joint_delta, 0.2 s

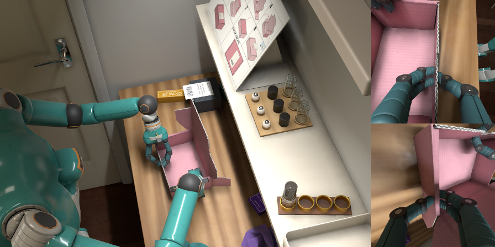R joints 55 42 -49 91 64 -59 -30, 544 -79 68, 31 45 -84, 10 86 50, 3, tips 0 -6 142, 12 13 146, -12 15 148. L joints 41 23 -20 87 60 -94 28, 462 77 40, -6 -50 -87, -99 13 -1, 0, tips 0 11 143, 12 -3 145, -12 -3 143. Torso joints 481. Base. Camera 208 -948 1595, 21 58 -79, 91 -40 -6

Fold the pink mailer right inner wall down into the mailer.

R501500502501499502503497t500511496i500483492m500471483 L496498494490492506494500t500479489i500517492m500514494 T499 B500500500
